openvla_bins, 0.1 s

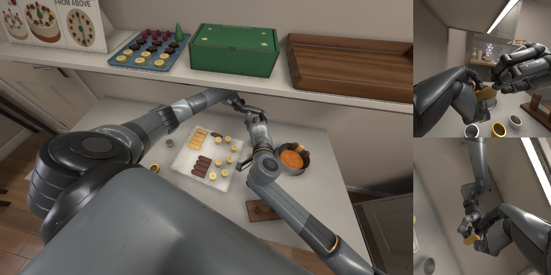R 216 -32 584, 43 -17 89, -24 -97 -7, 27, tips 17 25 123, 26 69 125, 6 68 125, -13 40 66. L 242 -35 638, 24 97 7, -94 21 27, 12, tips 17 -25 108, 26 -65 109, 6 -44 70, -13 -41 63. Base. Head 30 56. Camera 659, 0 -56 -83

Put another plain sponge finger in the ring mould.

128 128 129 128 129 127 67 128 130 128 128 126 128 128 126 128 128 128 128 128 128 128 128 128 128 28 128 128 128 128 128 128 128 128 128 128 128 128 128 128 128 128 128
